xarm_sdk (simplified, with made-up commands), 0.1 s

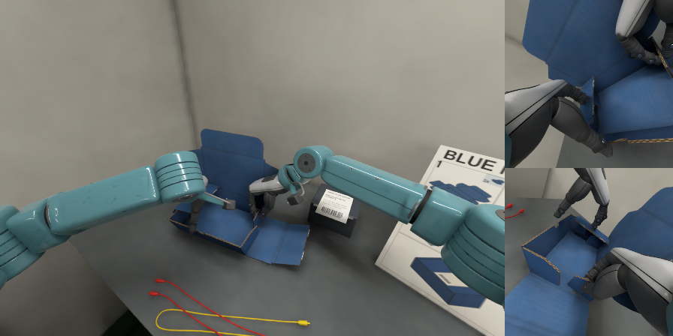R 625 47 846, -7 8 -99, 43 90 4, 0, tips 14 43 123, 19 54 125, 5 55 125. L 583 207 884, 6 21 -98, -98 -19 -11, 95, tips 16 8 124, 21 -100 126, 4 -102 125. Base. Head 8 31. Camera 218 11 1245, 85 12 -52, 13 -99 0
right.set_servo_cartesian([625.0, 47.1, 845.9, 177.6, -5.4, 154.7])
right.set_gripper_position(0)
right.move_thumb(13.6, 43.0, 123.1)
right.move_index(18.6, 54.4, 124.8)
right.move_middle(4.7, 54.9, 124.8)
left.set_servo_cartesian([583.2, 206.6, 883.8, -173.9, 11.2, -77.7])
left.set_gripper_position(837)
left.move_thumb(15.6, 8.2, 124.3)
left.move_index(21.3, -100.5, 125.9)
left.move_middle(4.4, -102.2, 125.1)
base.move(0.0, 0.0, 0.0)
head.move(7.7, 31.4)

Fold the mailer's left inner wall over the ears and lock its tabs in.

right.set_servo_cartesian([625.4, 47.0, 839.9, 178.5, -5.5, 154.9])
right.move_thumb(19.6, 72.3, 107.5)
right.move_index(19.1, 33.2, 114.8)
right.move_middle(4.9, 44.0, 118.9)
left.set_servo_cartesian([581.3, 208.1, 876.7, -175.6, 11.5, -77.9])
left.set_gripper_position(694)
left.move_thumb(15.5, 8.3, 124.4)
left.move_index(21.4, -89.9, 128.3)
left.move_middle(4.4, -102.3, 125.0)
